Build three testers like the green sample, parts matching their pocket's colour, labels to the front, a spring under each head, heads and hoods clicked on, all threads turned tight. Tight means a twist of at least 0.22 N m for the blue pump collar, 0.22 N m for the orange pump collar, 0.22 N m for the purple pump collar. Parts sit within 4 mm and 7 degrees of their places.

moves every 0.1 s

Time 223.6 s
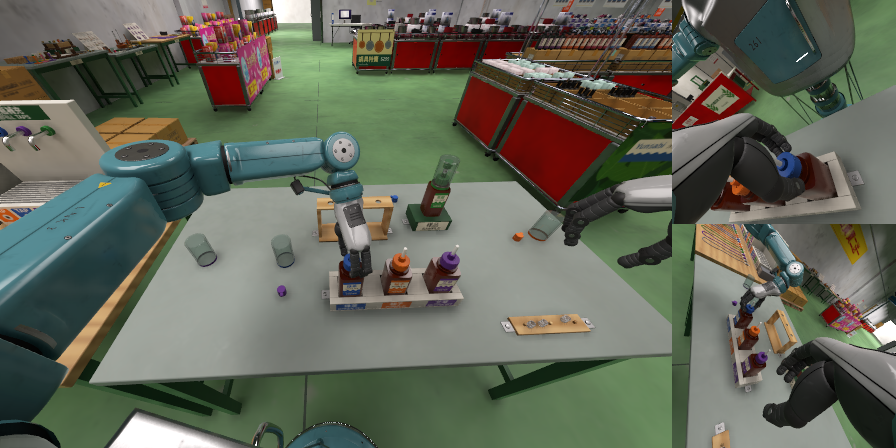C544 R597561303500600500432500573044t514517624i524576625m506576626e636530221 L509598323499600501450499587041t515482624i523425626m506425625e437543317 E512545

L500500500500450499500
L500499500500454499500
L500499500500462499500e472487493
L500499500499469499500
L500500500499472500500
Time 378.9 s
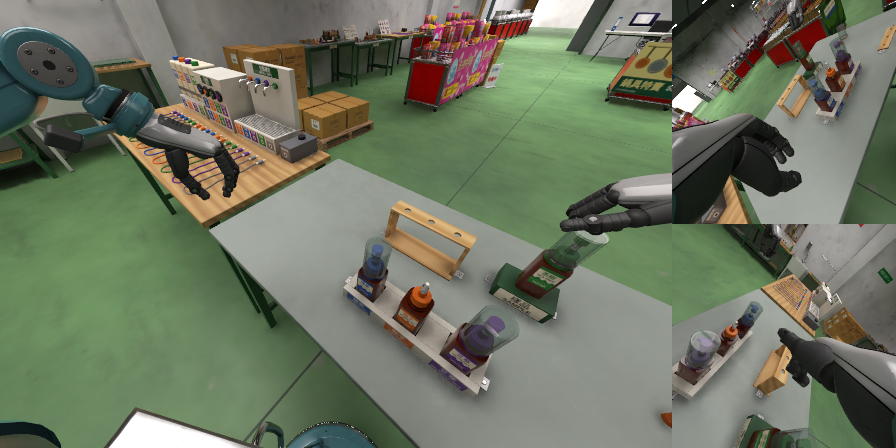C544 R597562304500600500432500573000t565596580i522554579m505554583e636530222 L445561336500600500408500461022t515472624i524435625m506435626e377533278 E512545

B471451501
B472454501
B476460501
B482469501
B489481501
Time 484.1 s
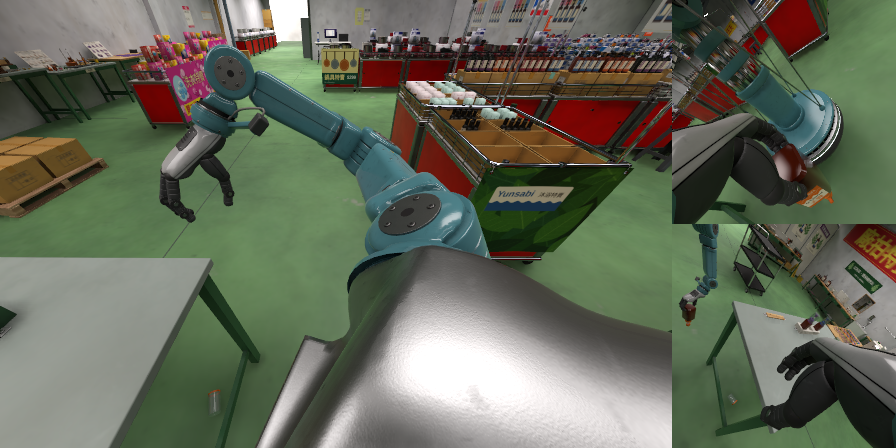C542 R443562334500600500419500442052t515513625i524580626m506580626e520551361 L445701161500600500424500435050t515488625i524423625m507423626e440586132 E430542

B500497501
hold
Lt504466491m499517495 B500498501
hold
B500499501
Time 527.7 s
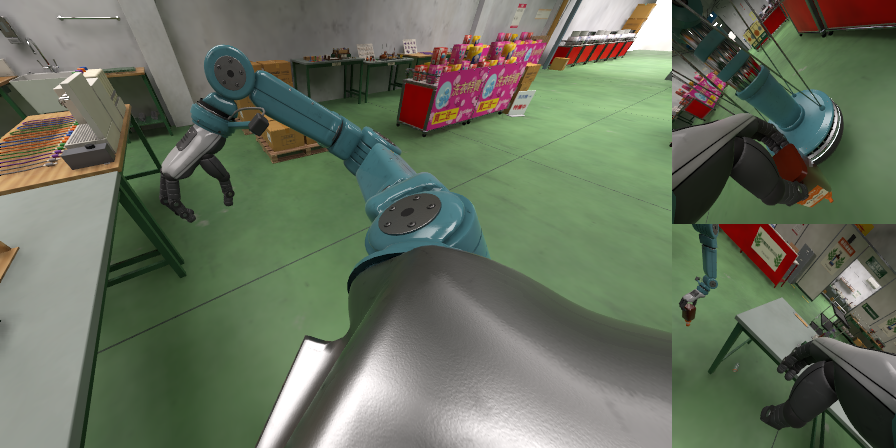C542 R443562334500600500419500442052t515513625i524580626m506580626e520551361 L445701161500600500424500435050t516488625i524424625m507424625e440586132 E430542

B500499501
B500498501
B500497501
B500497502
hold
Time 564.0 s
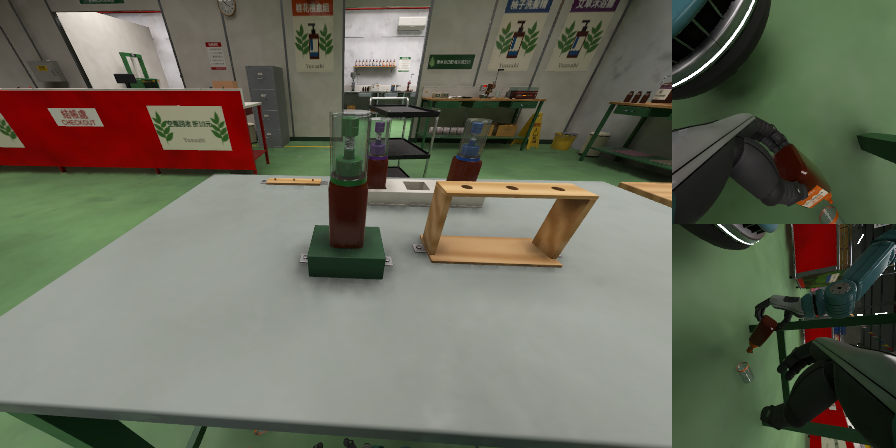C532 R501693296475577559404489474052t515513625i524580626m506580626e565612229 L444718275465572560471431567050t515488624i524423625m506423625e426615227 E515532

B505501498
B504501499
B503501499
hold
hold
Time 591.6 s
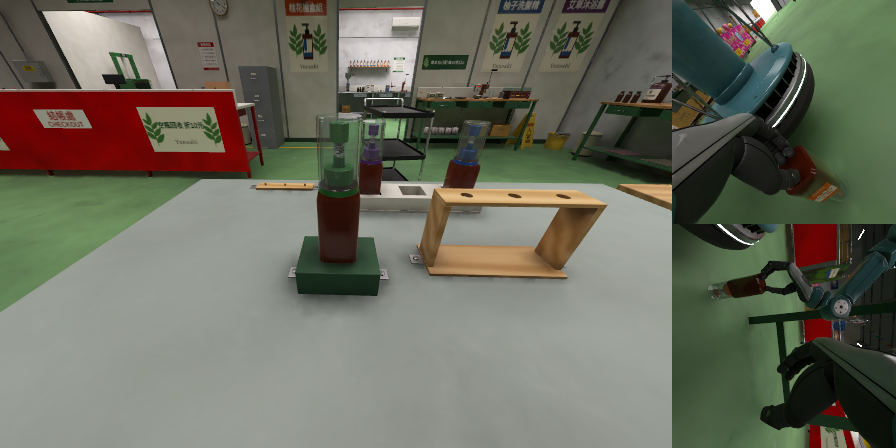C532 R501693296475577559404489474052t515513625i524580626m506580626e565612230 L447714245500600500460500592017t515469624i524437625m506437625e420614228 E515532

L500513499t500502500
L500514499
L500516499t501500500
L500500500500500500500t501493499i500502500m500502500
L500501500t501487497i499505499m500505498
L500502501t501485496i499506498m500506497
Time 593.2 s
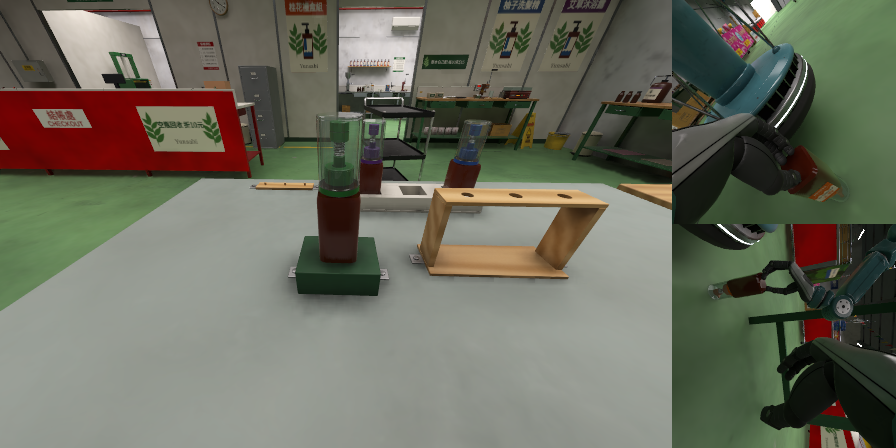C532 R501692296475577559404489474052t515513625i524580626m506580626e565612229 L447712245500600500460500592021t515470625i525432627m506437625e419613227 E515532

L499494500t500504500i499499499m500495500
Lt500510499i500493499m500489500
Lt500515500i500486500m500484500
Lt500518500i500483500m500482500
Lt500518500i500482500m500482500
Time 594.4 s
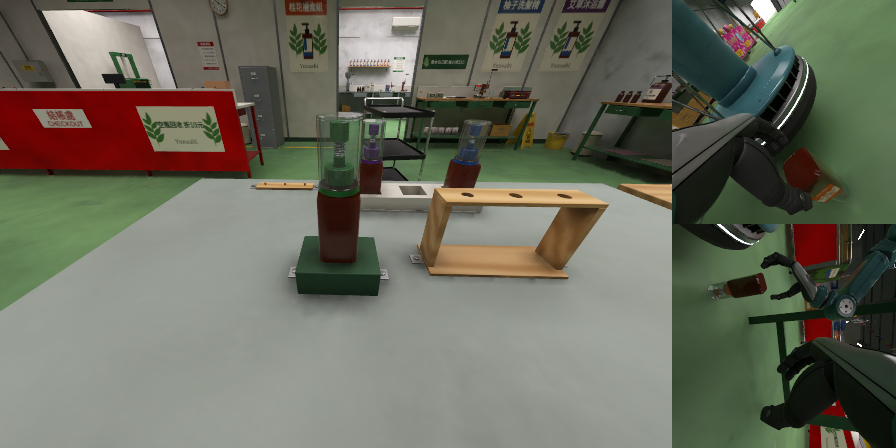C532 R501692296475577559404489474052t515513625i524580626m506580626e565612229 L447711245500600500460500592074t515498625i524409625m506409625e418613226 E515532

L500505500
L500511500
L500516500
L499518499500501501500
L500519500
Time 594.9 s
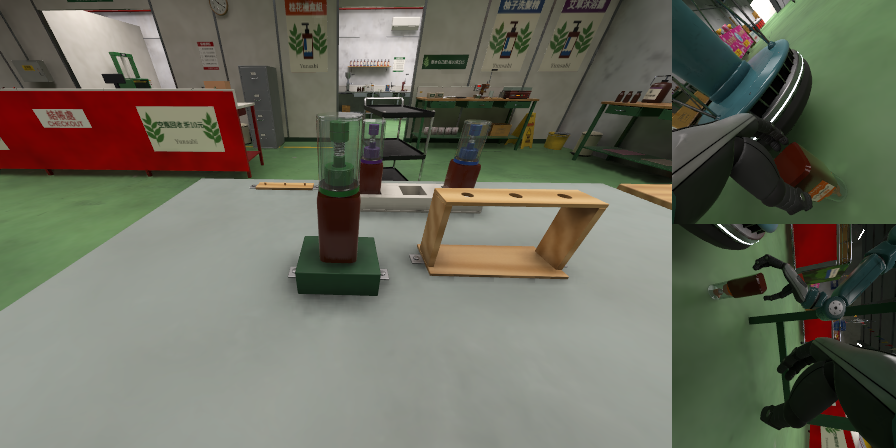C532 R501692296475577559404489474052t515513625i524580626m506580626e565612229 L447718245500600500461500592074t515498625i524409625m506409625e422614230 E515532

L500519500
L500515500
L500509499
hold
L500501500
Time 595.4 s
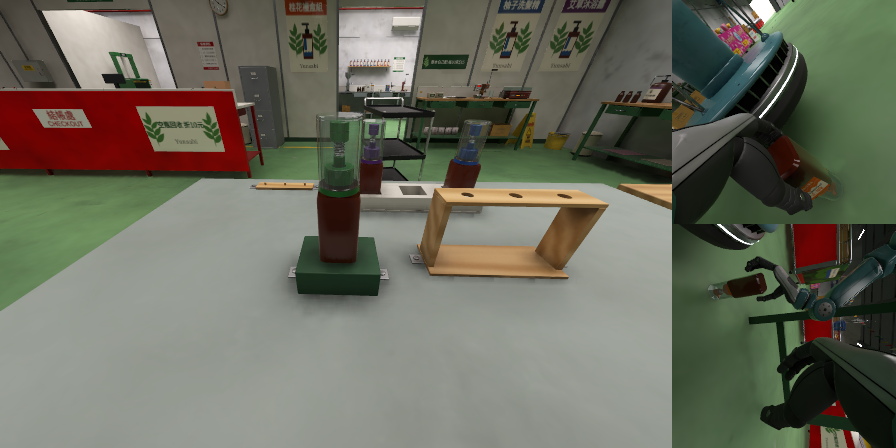C532 R501692296475577559404489474052t515513625i524580626m506580626e565612229 L447724245500600500461500592074t515498625i524409625m506409625e427616235 E515532

L500500500500501500500
L500500500t500498500i500503500m500503500
Lt500496500i500505500m500505500
Li500505500m500505500
Lt500496500i500505500m500505500
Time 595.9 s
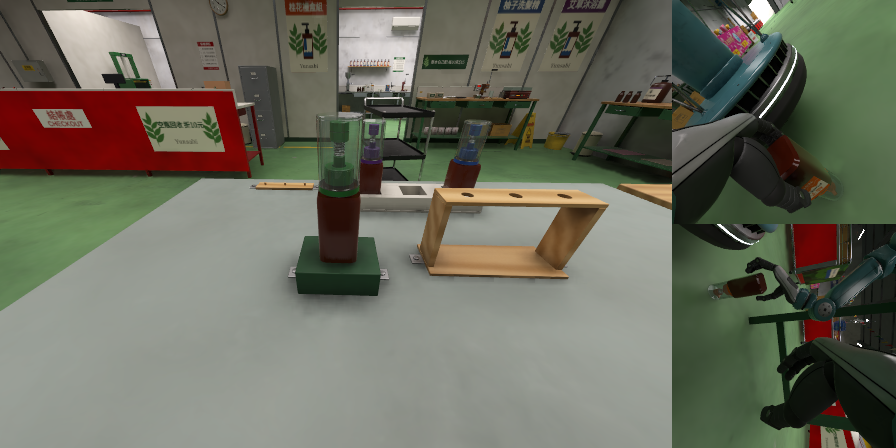C532 R501693296475577559404489474052t515513625i524580626m506580626e565612229 L447724245500600500462500592066t515495625i524414625m506413625e427616235 E515532

Lt500496500i500505500m500505500
Lt500496500i500505500m500505500
Lt500496500i500505500m500505500
Lt500496500i500505500m500505500
Lt500496500i500505500m500505500
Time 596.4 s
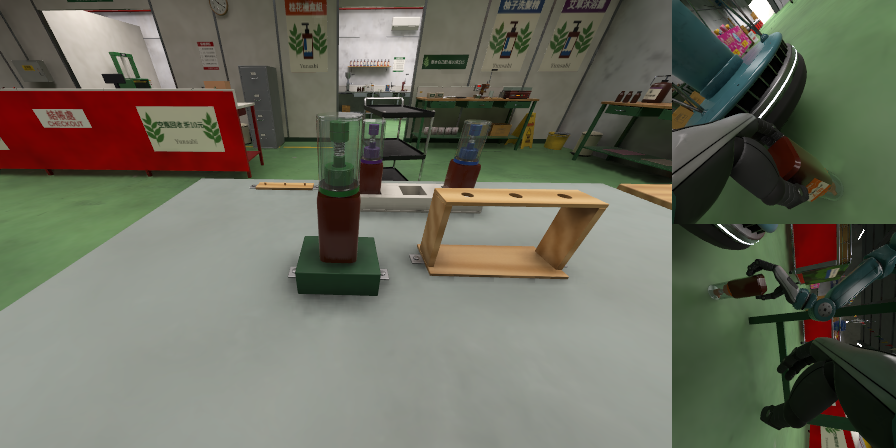C532 R501693296475577559404489474052t515513625i524580626m506580626e565612229 L447724245500600500461500592054t515490625i524421625m506421625e427616235 E515532

Lt500501500i499500500m500505500
Lt500495500i499503500m500502500
Lt501481498i499508499m500507498
Lt502468494i499514497m500512496
Lt502466493i499516497m500515495
Lt503466492i499518496m499517495
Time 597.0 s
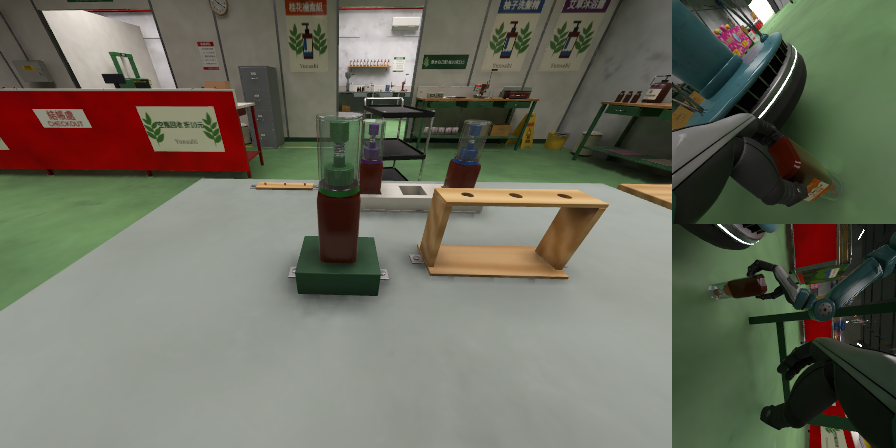C532 R501693296475577559404489474052t515513625i524580626m506580626e565612229 L447724245500600500461500592050t515488625i524423625m507423625e427616235 E515532

L500498500
L500496500t503466492
L500494500
L500492500
L500491500
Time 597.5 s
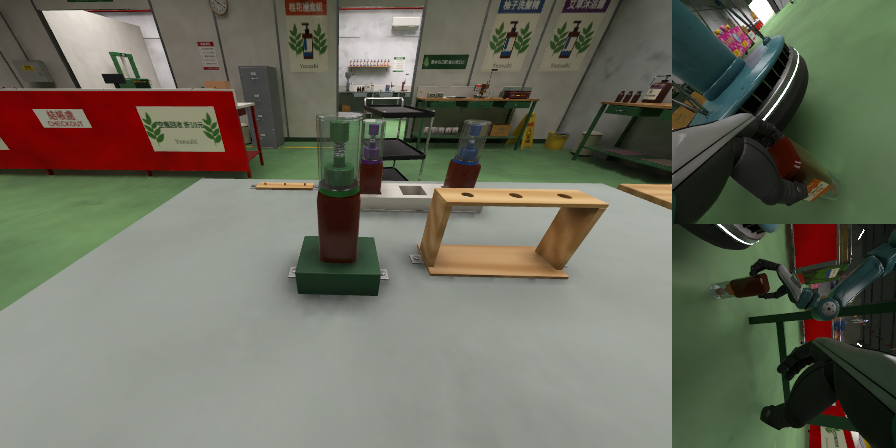C532 R501693296475577559404489474052t515513625i524580626m506580626e565612229 L447721245500600500462500592050t515487625i524423625m506423625e425615233 E515532

L500491500
L500492500
L500493500
L500496500
hold
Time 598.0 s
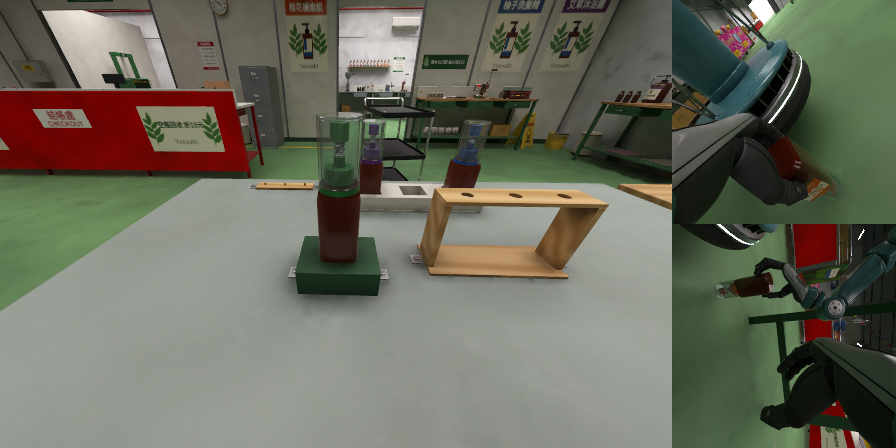C532 R501693296475577559404489474052t515513625i524580626m506580626e565612229 L447717245500600500461500592050t515487625i524423625m506423625e422615230 E515532

hold
hold
B495497502
B487491507
B477484512
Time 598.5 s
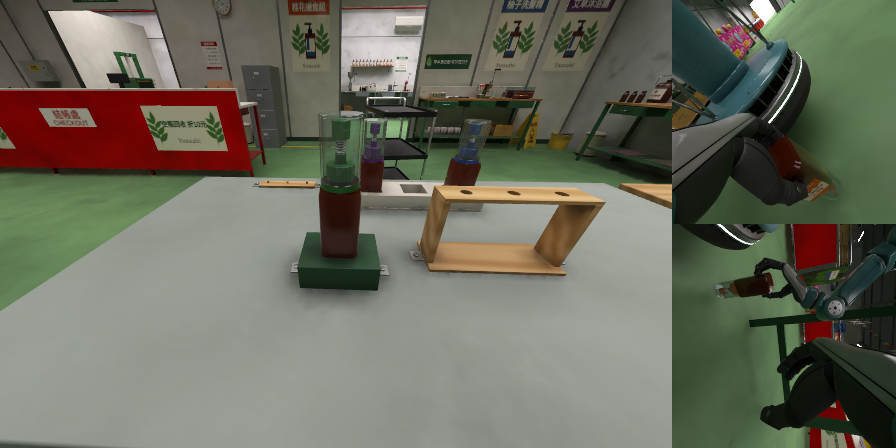C532 R501693295475577559404489474052t515513625i524580626m506580626e565612230 L447717245500600500461500592050t515487625i524423625m506423625e422614232 E515532

B469478515
B462474519
L500499500 B456470522
B451466524
B449464526
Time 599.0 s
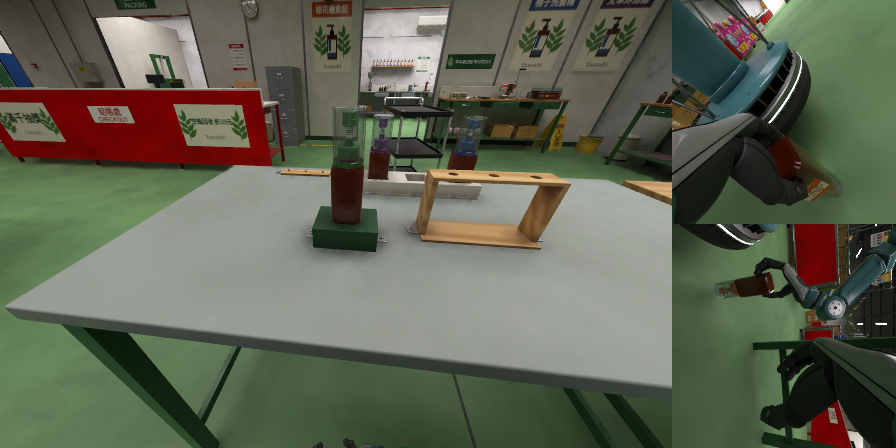C532 R501693296475577559404489474052t515513625i524580626m506580626e564612232 L447717245500600500461500592050t515487625i524423625m506423625e421615234 E515532

B448463527
B449463526
B451465525
B454468523
B459472521
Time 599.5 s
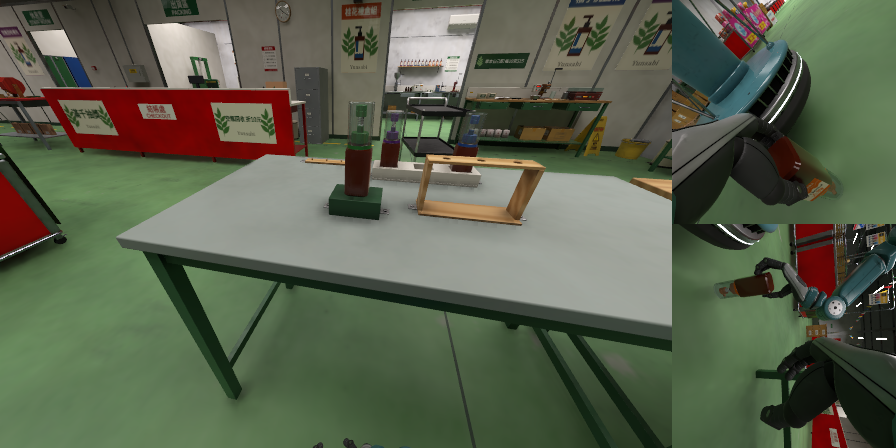C532 R501693296475577559404489474052t515513625i524580626m506580626e565612229 L447717245500600500461500592050t515487625i524423625m506423625e422614230 E515532

B466476517
B474482513
B482488509
B491494505
hold
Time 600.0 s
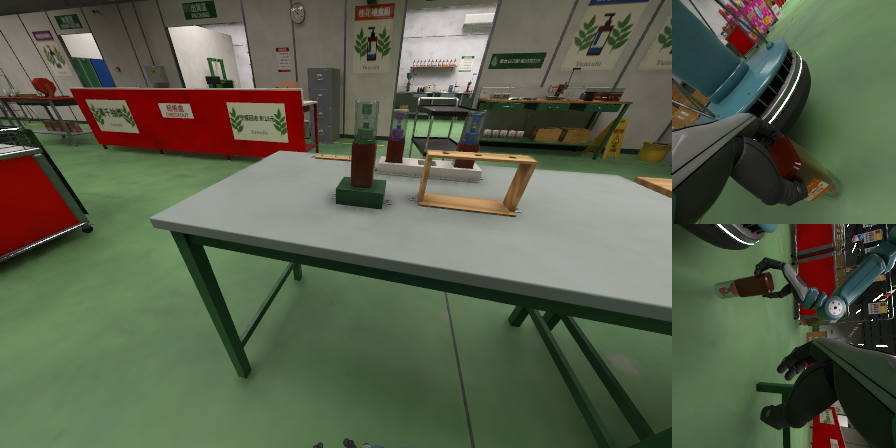C532 R501692296475577559404489474052t515513625i524580626m506580626e565612229 L447717245500600500461500592050t515487625i524423625m506423625e422615230 E515532

hold
hold
hold
hold
R500498500 L500498500
R500494501e495496496 L500495501e498495501
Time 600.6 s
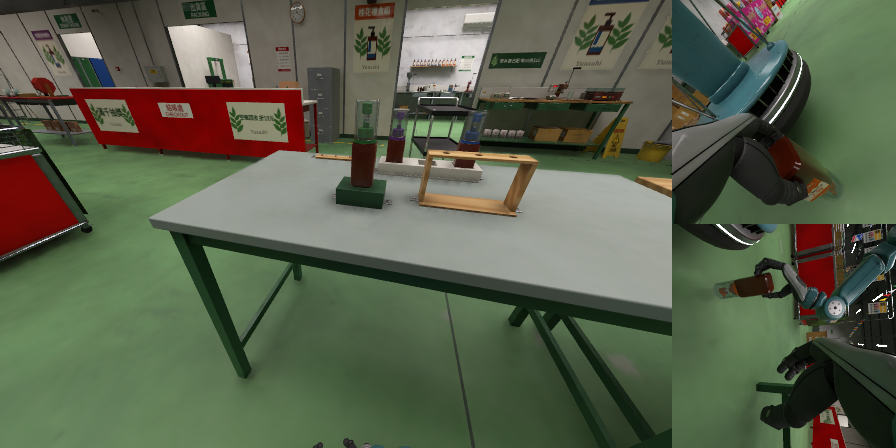C532 R501692296475577559404489473052t515513625i524580626m506580626e565612229 L447717245500600500461500592050t515487625i524423625m506423625e422615230 E515532

R501489502e489490494 L500490502e497489503
R500484501501500500500e487484494 L501484502501500500500e498484503
R500480500e488480494 L500480500e497480500
R500476500e491478493 L500476500e496478499
R500474499e493478493 L500474501e495478498
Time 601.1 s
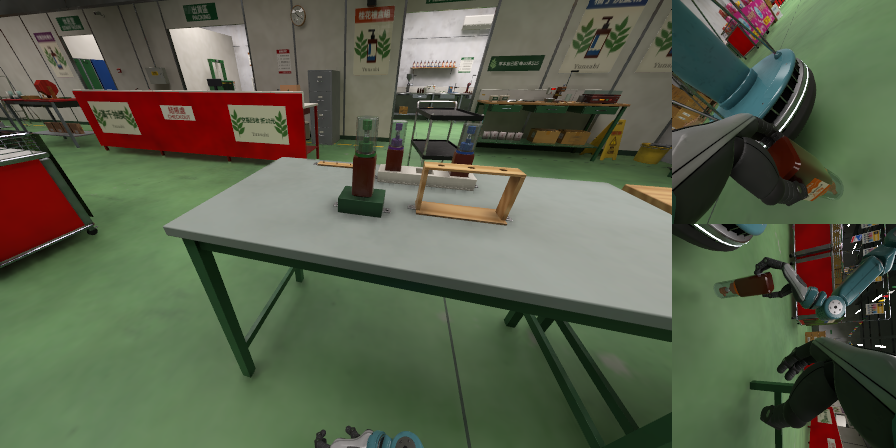C532 R503691302475576560404489473052t515513625i524580626m506580626e562614232 L449717251500600501462499592050t515487625i524423625m506423625e421616236 E515532

R500475500e493477495 L500475501e496478498
R501478500e491476498 L500478500e499479499
R501480500e490475499 L500480500e501479499
R500479500e490475500 L501479500e500479499
R500480500e490474502 L500480500e501479500
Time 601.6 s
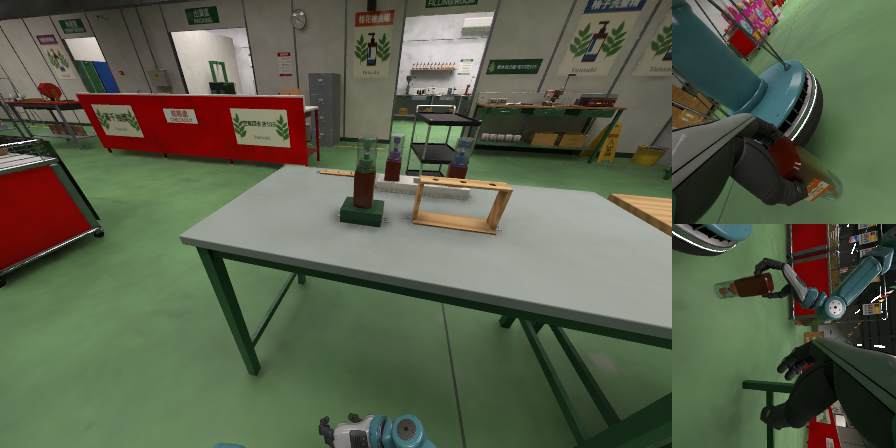C532 R504691308475576560404489473052t515513625i524580626m506580626e559612236 L451717258500600501461499592050t515487625i524423625m506423625e422615242 E515532

R500480501e490474502 L499480500500500500500e501479499
R500480501e491474503 L500480500e501480499
R501481501500500499500e491473504 L500481499e502480499
R504480502501501498500e490473502 L501480500e502479499
R502479501e488471503 L501480500e503479500
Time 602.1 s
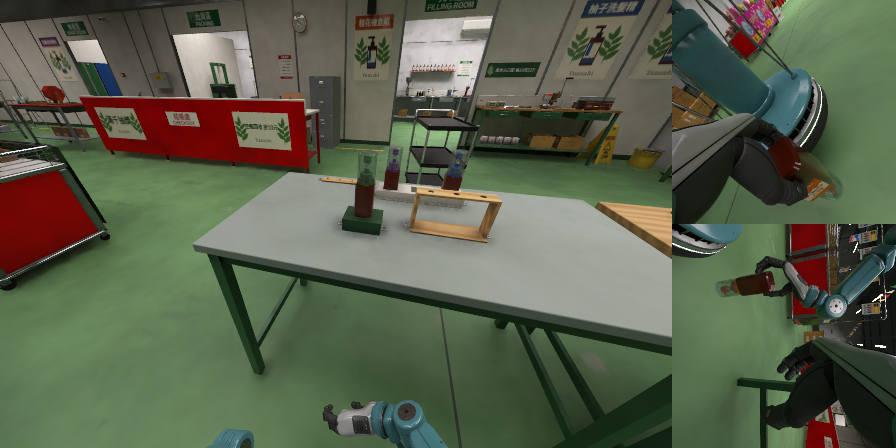C532 R507692316476576560404491474052t515513625i524580626m506580626e555611244 L452717265500600501461499592050t515487625i524423625m506423625e425617248 E515532

R499476499500500500500e490472501 L500479500e502478500
R497471501501499500500e494475498 L500479499e502478499
R499470504502500500500e497475497 L499479500e502478499
R501470505503500500500e498474499 L500480500e503479500
R501470505503500499500e499475498 L500479500e503478499
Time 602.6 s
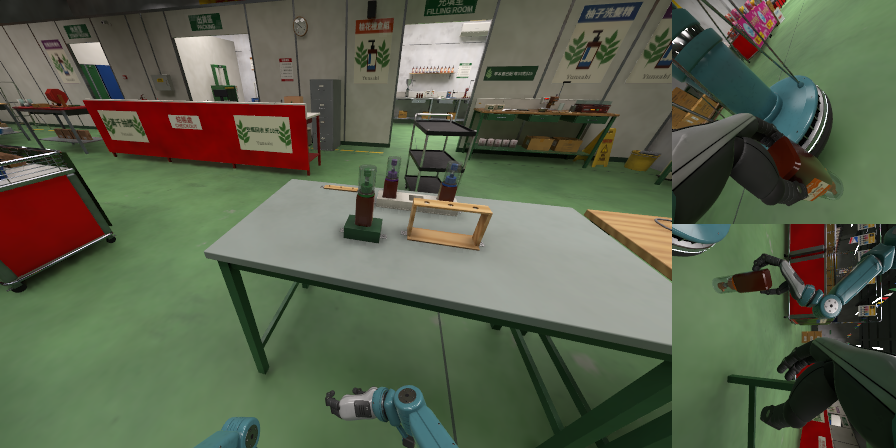C532 R508688323476574563404492473052t515513625i524580626m506580626e554608250 L454718270500600501462499592050t515487625i524423625m506423625e428617254 E515532

R501470505503500499500e499474499 L500479499e503478499
R502470505502500499500e499474499 L500479499e503478500
R502470505502500499500e500475498 L500479499e504478500
R501471504502500500500e499474500 L500480499e506478501
R501475503502500500500e496467508 L499483499499500500500e510478504
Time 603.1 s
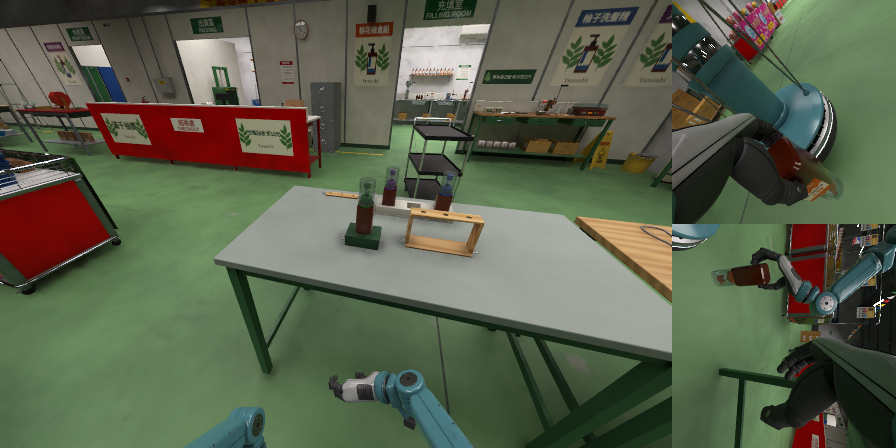C532 R510684331477571566404494473052t515513625i524580626m506580626e555606255 L455719275500600501462499592050t515487625i524423625m506423625e431617260 E515532

R500481503e492455524 L499488499e513479507
R500489502501500499500e494468519 L500493499e509487505
Le503496501
R501501500500500500500
R500500501
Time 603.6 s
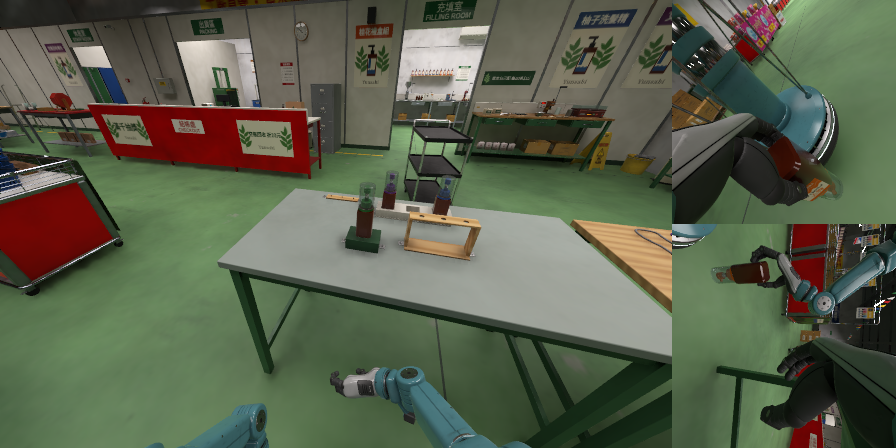C532 R511684334477571567404495473052t515513625i524580626m506580626e553599262 L456721277500600500461500592050t515487625i524423625m506423625e436615263 E515532

hold
hold
R506492505499502504500t500496500i499504500m500504500e508511488 L506494505499497500500
R513483508499504508500t500491500i499509500m500510500e517519480 L512487510499494499500
R520475506497506510500t500488500i500511500m500512500e528521474 L518481514498492498500
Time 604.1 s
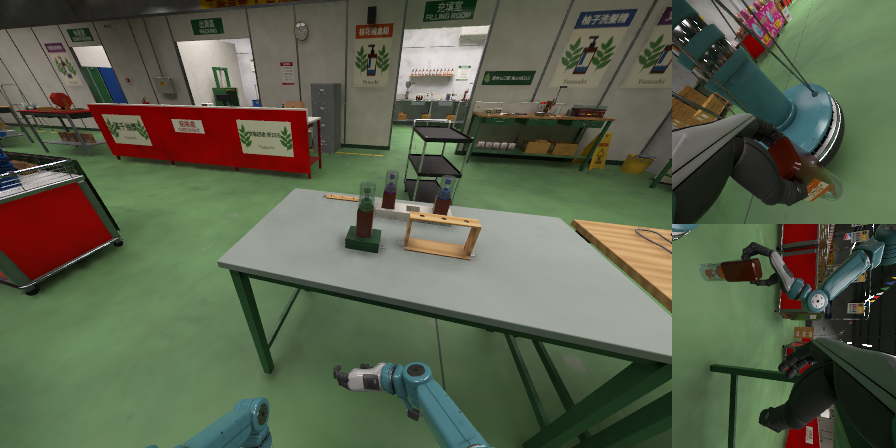C532 R515679336475570567404487477064t515508625i524587626m506587626e557603258 L459717279501600499456501590050t515487625i524423625m506423625e435616263 E515532

R520467503495506512500e535517475 L522476515497490497500i498519497
R520461498492506513500e538513476 L527471518497489497500
R522455495490506514500e537508477 L529466518496489496500
R523452494489506513500 L532462518496490496500
R523452494487506512500 L532461517496491496500
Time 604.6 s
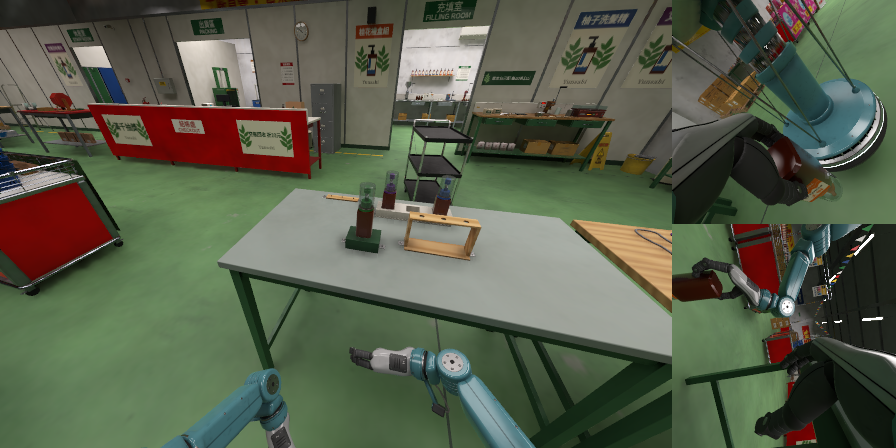C532 R525659335467574559407465491077t515501625i524592626m506593626e576609246 L473702288507600494441509581050t515488625i524423626m506423625e433616262 E515532

R522452493486506511500 L531460515496491495500
R523452493486507511500 L530459515497492495500
R522453494486507510500 L530459514497493496500
R522454495485507510500 L529458514497493496500
R521454496485507510500 L528457513497493495500e500498508
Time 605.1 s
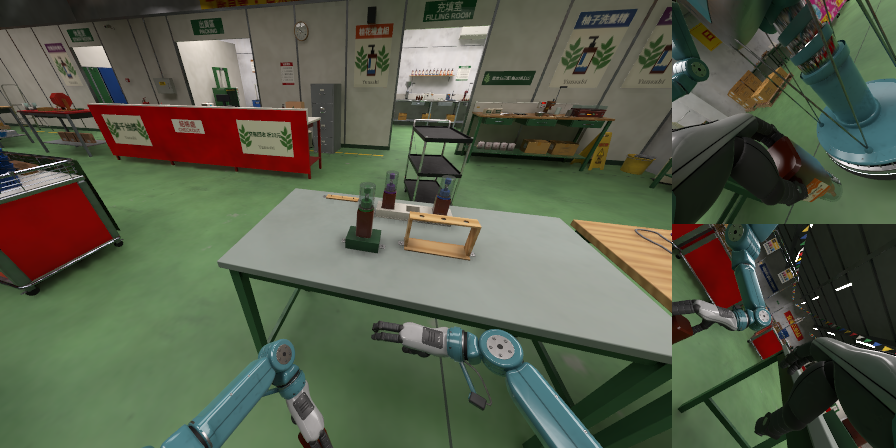C532 R537632330458581541417448517077t515501625i524592626m506593626e591606240 L491677296517598489431520569050t515488625i524423626m506423625e435616263 E515532

R520454495485507509500 L527457513498493495500e500497510
R520454496485508509500e518490499 L526457513498494495500e502497510
R519454496486508509500 L526456513498494495500e501496512
R519455497486508509500 L525456513498493495500e503496511
R519455497486508509500 L524456513499493494500
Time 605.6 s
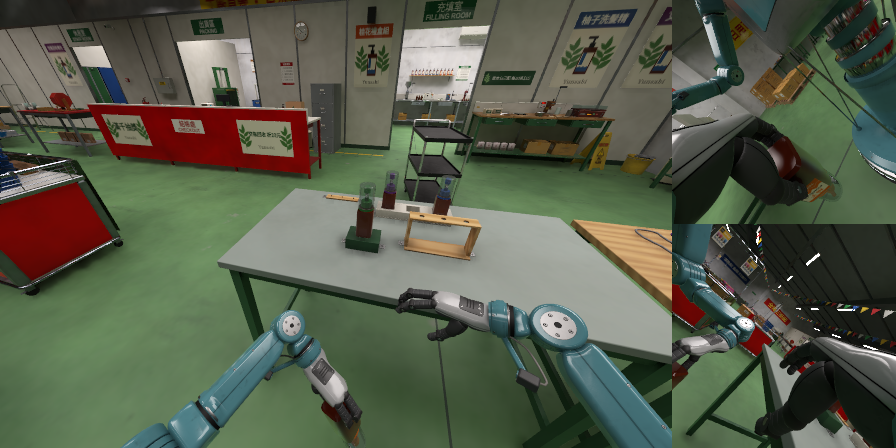C532 R548607327449582526430443543077t515501625i524592626m506593626e602600239 L505653304527596489425528559050t515488625i524423626m506423625e436614269 E515532

R518454497486509510500 L524455513500493494500e504495512
R518453498487510510500 L524455513500493494500e502494515
R518453498487510510500 L522455513500493494500
R517452497487509510500 L521454513500494493500e505493515
R517452497488509511500 L521453512500494492500e503492517
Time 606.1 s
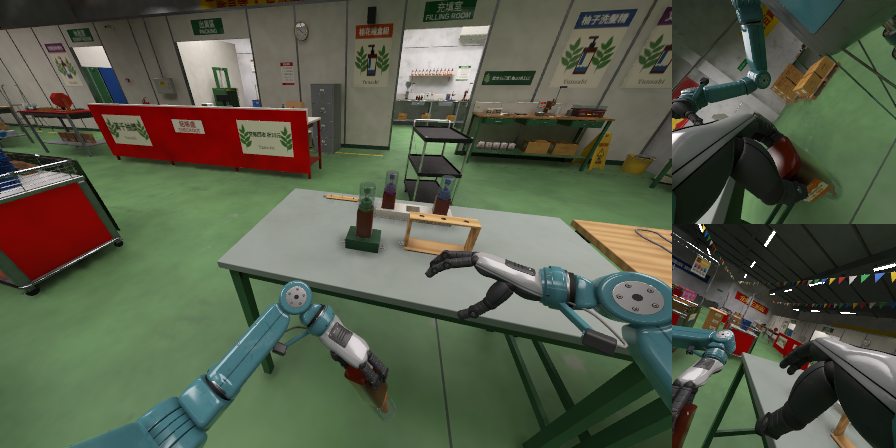C532 R557581325438577516450446568077t515501625i524592626m506593626e611591240 L518628311539592493422537550050t515488625i524423626m506423625e438611276 E515532

R517452497489510511500 L520453512500493492500
R516451496490510512500 L519453511501493492500e504491515
R516450495490510512500 L518452511501494492500e503489517
R515451495491509512500 L516453510501494491500e504489516
R515452494492509513500 L516452509501494490500e502488517
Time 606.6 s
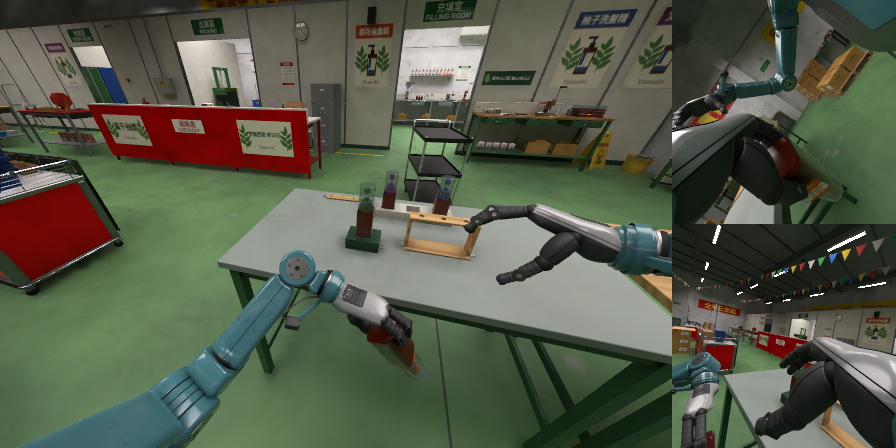C532 R565554323426565515475452584077t515501625i524592626m506593626e618581241 L528602317552585500422548541050t515488625i524423626m506423625e441605285 E515532

R515452493492509514500 L516451508501494490500e505488516
R515451492493509513500 L514451508501495490500e507489515
R513453491494508513500 L513450507501495489500e504486516
R512457490495507513500 L512450505501495489500e505486515
R510465491496505511500 L510449504501496489500e507487513
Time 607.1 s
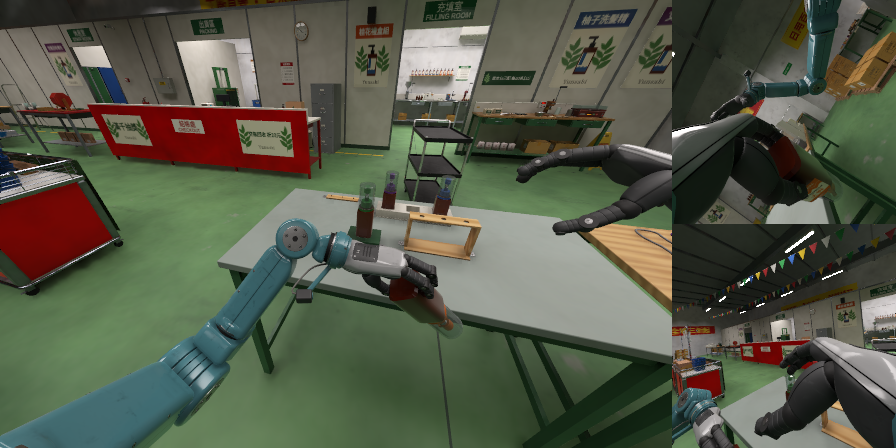C532 R572529318415548520499459591077t515501625i524592626m506593626e624572240 L536575321567574507429561535050t515488625i524423626m506423625e443598294 E515532

R507475493497503508500 L509449503501496488500e503485515
R504486497498502504500 L508449502501497488500e504485514
L507450500501497488500e502483515
L506449499501497488500e502483514
L504449498501498488500e507485511
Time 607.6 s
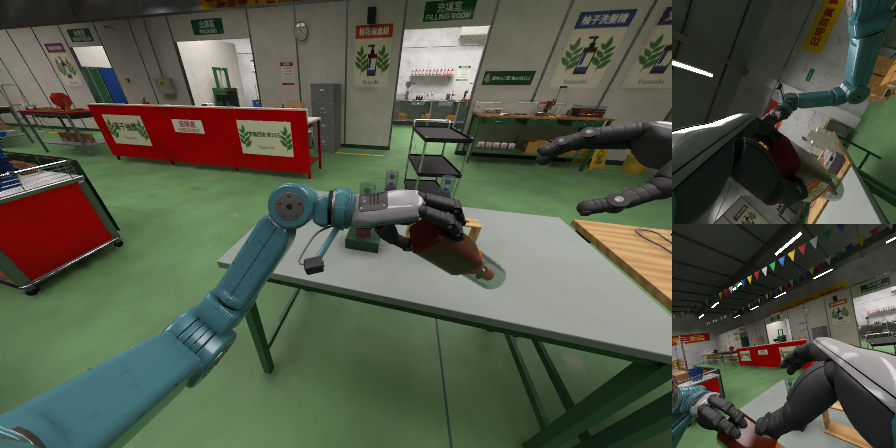C532 R574523317413544521503462592077t515501625i524592626m506593626e625569240 L541546321581558512442575532050t515488625i524423626m506423625e445589302 E515532

R500500500 L502452496502498488500e505485510
L501457495502499489500e500484510
L500466497501499491500e501488507
L500476497500500493500e504493504
L501486498500500496500e504498502
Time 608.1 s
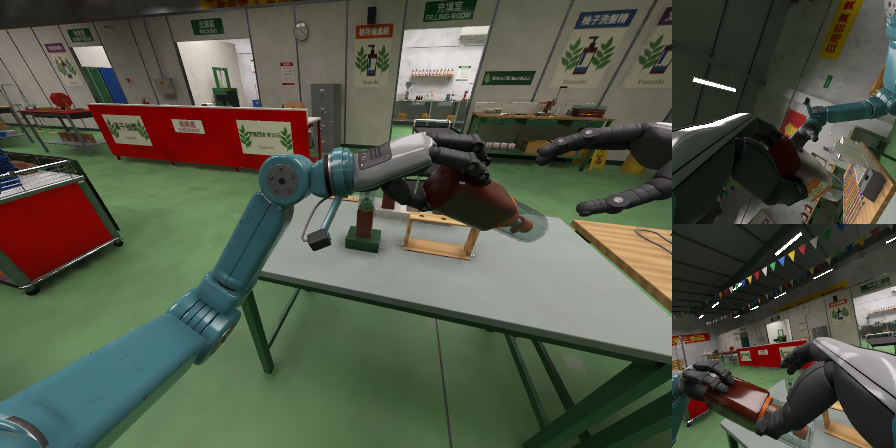C532 R574523317413544521503462592077t515501625i524592626m506593626e625569240 L541528319589544514454582533050t515488625i524423626m506423625e447582307 E515532

hold
hold
hold
hold
hold
B504500500
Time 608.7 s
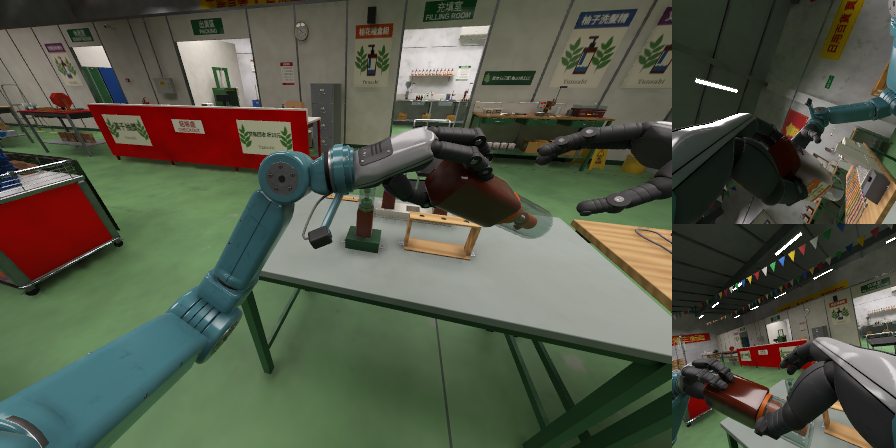C532 R574523317413544521503461592077t515501625i524592626m506593626e625569240 L541527319589544514454583533050t515488625i524423626m506423625e448581307 E515532

B512500500
Lt502466492i498519496m501516496 B522500500
L500501502 B533501500
B542501500
B550500500
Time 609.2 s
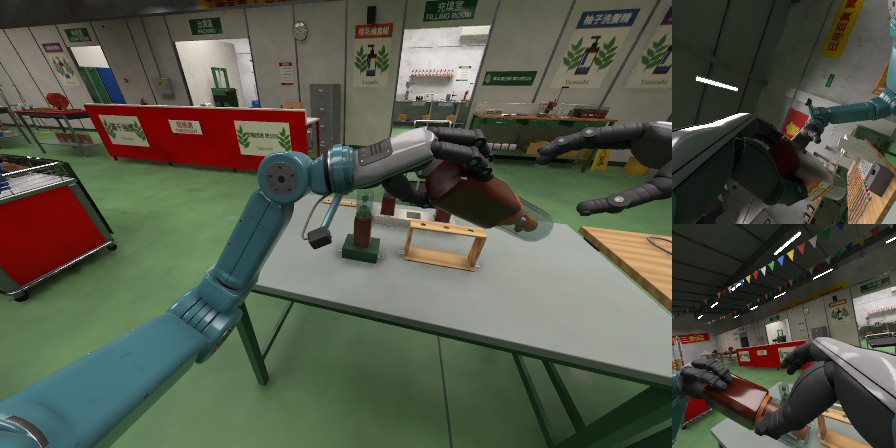C532 R574523317413544521503461592077t515501625i524592626m506593626e625569240 L541527319589544514454583533050t515488625i524423626m508423626e448581307 E515532

B556500500
B560501500
B563501500
B565501499
B565500499
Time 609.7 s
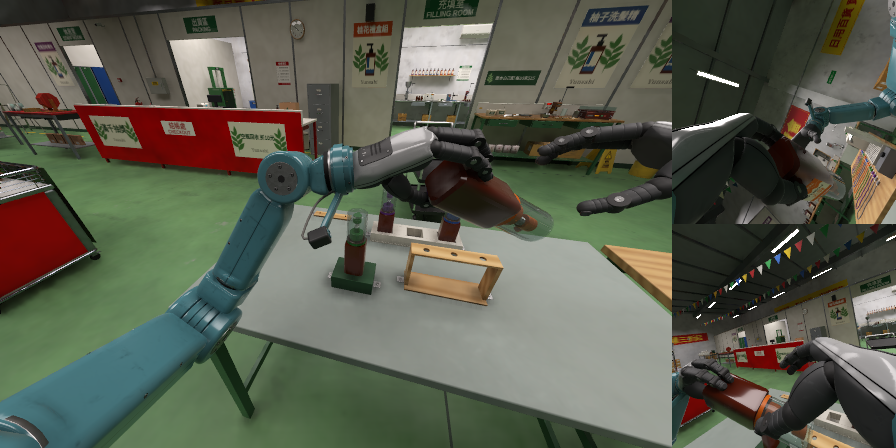C532 R574523317413544521503462592077t515501625i524592626m506593626e624569236 L541527319589544514454583533050t515488625i524423626m508423626e447581303 E515532

B563500500
B559501500
B553501500
B546500500
B539500500
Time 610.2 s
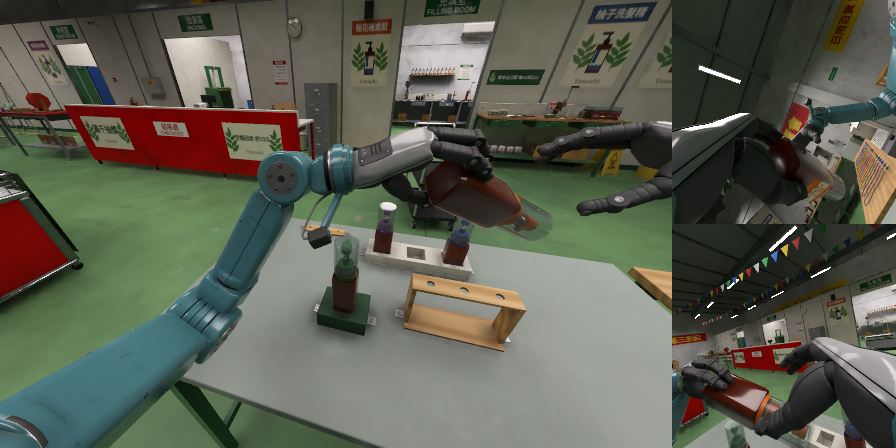C532 R574523317413544521503462592077t515501625i524592626m506593626e624568237 L541527319589544514454583533050t515488625i524423626m508423626e447581305 E515532

B530500500
B519500500
L499499498501500499500 B509500500
hold
Lt504466492m498517495
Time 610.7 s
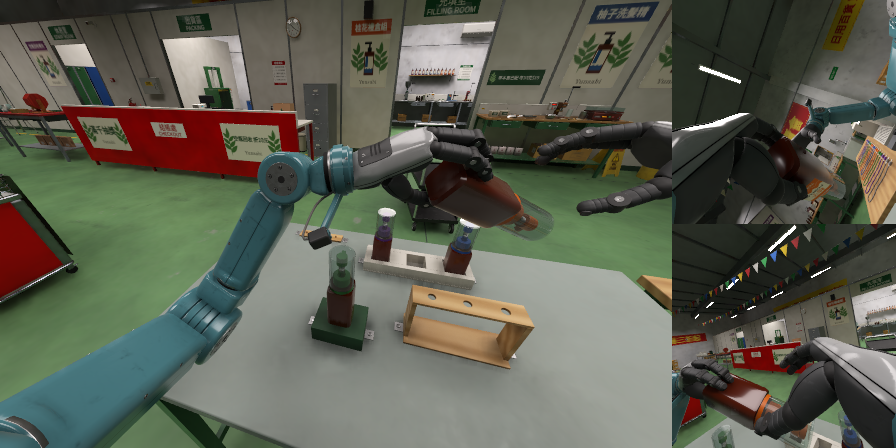C532 R574523317413544521503462592077t515501625i524592626m506593626e625569240 L541527319589543515455583533050t515488625i524423626m508423626e448582307 E515532

L500500500
hold
hold
hold
R494503501
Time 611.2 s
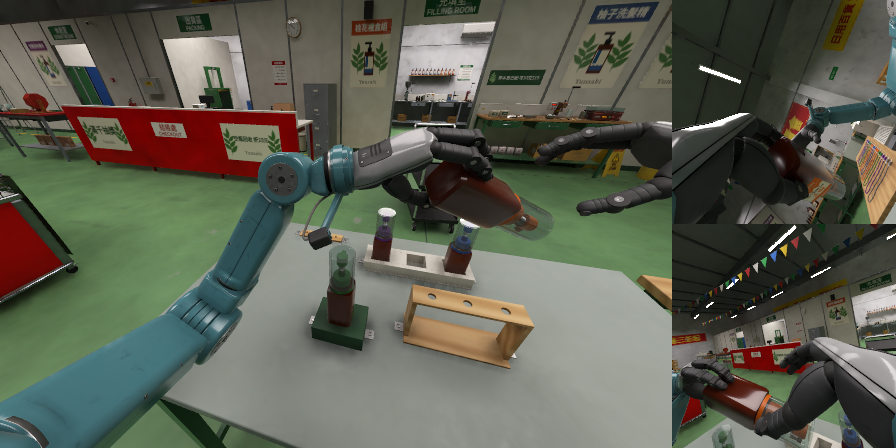C532 R573523317413544521503461592077t515501625i524592626m506593626e625569240 L541527319589543515455583533050t516488625i523423626m506423626e448582307 E515532

R488506502499501501500
R483508502498501501500
R482509502
R483509503499500500500 Lt501466492m500516495
R483508504
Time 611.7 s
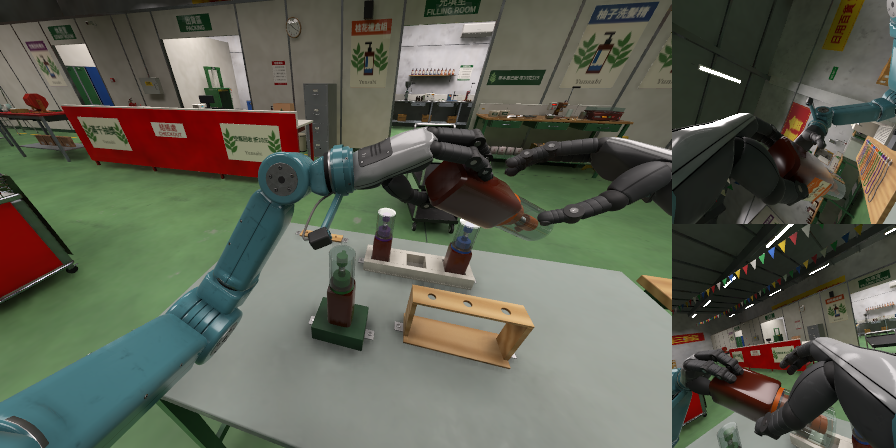C532 R564528319413544521504464593077t515501625i524592626m506593626e624571241 L541527319589543515455583533050t516488625i523423626m506423626e448582307 E515532

R483508504
R482508504
R483508504
R485508504
R489506503
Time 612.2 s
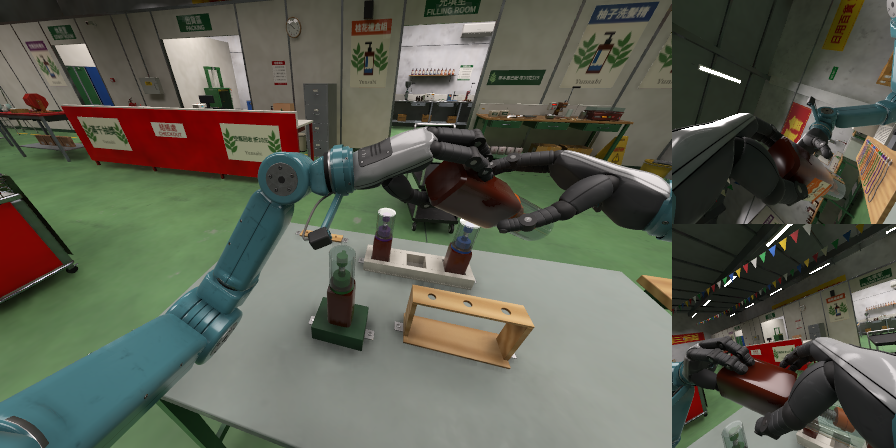C532 R556532320413544521504464593077t515501625i524592626m506593626e621573244 L541527319589543515455583533050t516488625i523423626m507423626e448582307 E515532

R493504502
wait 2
Rt500502500m500498500
Rt500504500i500497500m500495500
hold
Rt500504500m500495500
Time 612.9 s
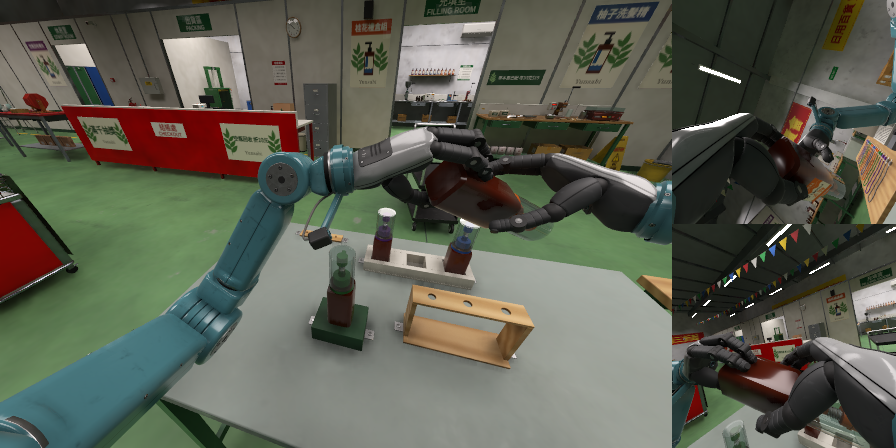C532 R554533321413544521504464593072t515503625i524591626m506590626e621574244 L541527319589543515455583533050t516488625i523423626m507423626e448582307 E515532

Rt500504500i500497500m500495500
Rt500504500m500495500
Rt500504500i500497500m500495500
Rt500504500i500497500m500495500
Rt500504500m500495500
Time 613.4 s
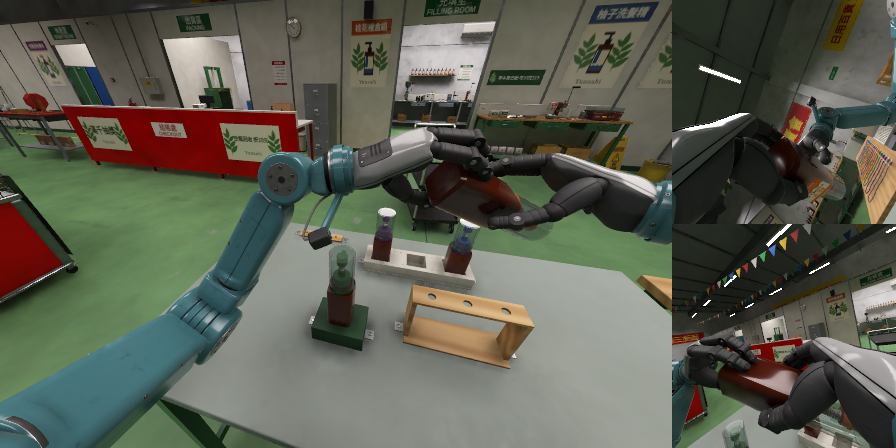C532 R555533321413544521504464593060t516509625i524586626m506582626e621574244 L541527319589543515455583533050t516488625i523423626m507423626e448582307 E515532

Rt500504500i500497500m500494500
Rt500504500i500497500m501499500
Rt500499500i500496500
Ri500496500
Ri500496500
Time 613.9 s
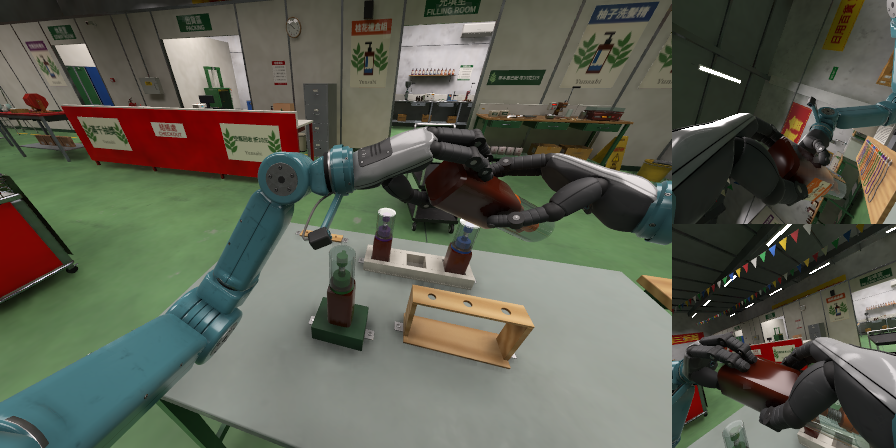C532 R555533321413544521504464593055t515511625i524581626m507580626e621574244 L541527319589543515455583533050t516488625i523423626m507423626e448582307 E515532

Ri500495500
Rt500505500i500498499m500497499
Rt500517498i499493499m499491498
Rt501527495i499488498m499487496
Rt502529494i499486498m499486496
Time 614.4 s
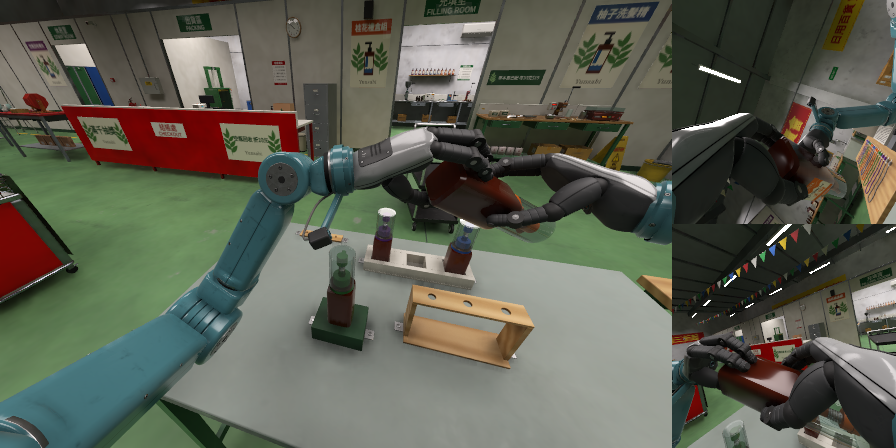C532 R554533321413544521504464593051t515513624i524579625m506579625e621574244 L541527319589543515455583533050t516488625i523423626m507423626e448582307 E515532

Rt502530494i499483497m500483496
Rt502529494
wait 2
Lt500474495i499514497m499512496
Lt500491499i500505499m500504499
Lt500501500i500499500m500499500
Lt500501500i500499500m500499500
Lt500501500i500498500m500498500
Lt500501500i500498500m500498500
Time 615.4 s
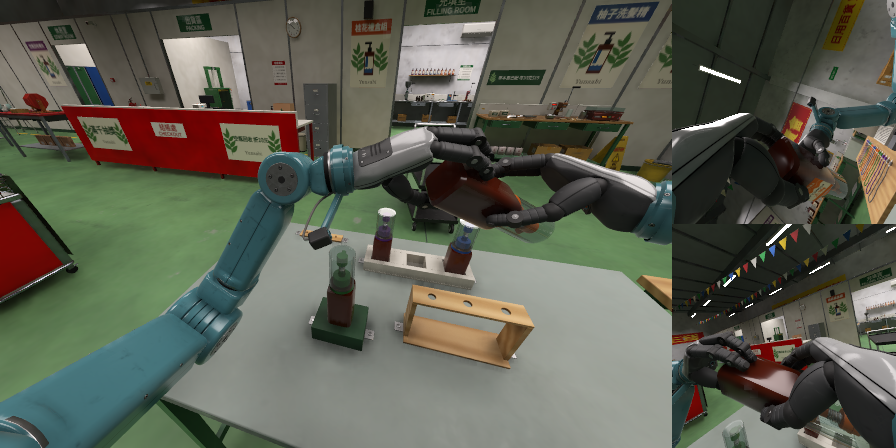C532 R554533321413544521504464593050t515513625i524578625m507578625e621574244 L541527319589543515455583533055t516490625i524421626m507421626e448582307 E515532

Lt500504500i499494500m500494500
Lt500508500i500490500m500489500
Lt500510500i500488500m500487500
Lt500506500
hold
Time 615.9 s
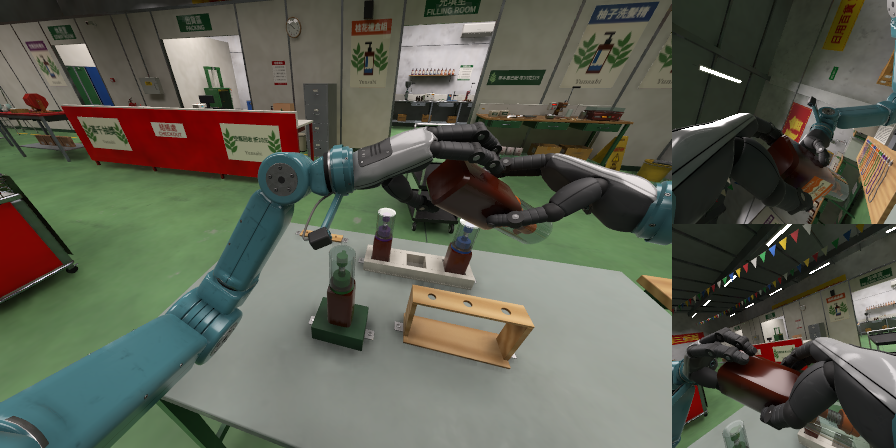C532 R554533321413544521504464593050t515513625i524578625m507578625e621574244 L541527319589543515455583533075t515499625i524409626m507409626e448582307 E515532

Lm500499500
L498500500
L490496499
L479492498
L466488499
